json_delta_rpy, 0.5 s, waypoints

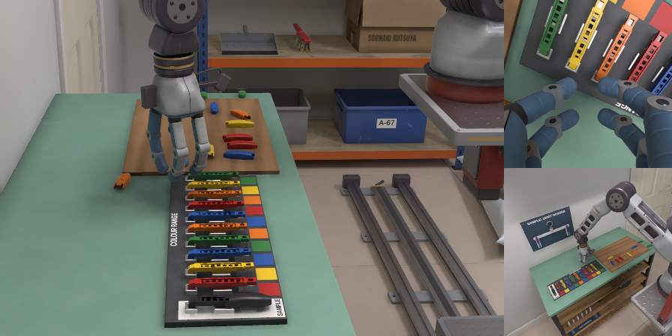R 811 237 65, -2 -1 -100, -47 89 0, 20, tips 18 -18 146, 18 18 146, -18 18 147, -18 -18 146. Base. Camera 797 1325 511, -8 -92 -38, -100 8 2

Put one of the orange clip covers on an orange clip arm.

{"arm": {"position": {"x": 83.0, "y": -69.1, "z": -10.8}, "rotation": {"roll": 0.6, "pitch": -1.1, "yaw": 41.9}, "thumb": {"thumb_x": 0.0, "thumb_y": -0.1, "thumb_z": 0.0}, "index": {"index_x": 0.0, "index_y": 0.0, "index_z": 1.0}, "middle": {"middle_x": 0.0, "middle_y": -0.2, "middle_z": 0.0}, "ring": {"ring_x": 0.0, "ring_y": 0.2, "ring_z": 0.0}}, "base": {"forward": 0.0, "left": -0.2, "turn_left": 0.0}}
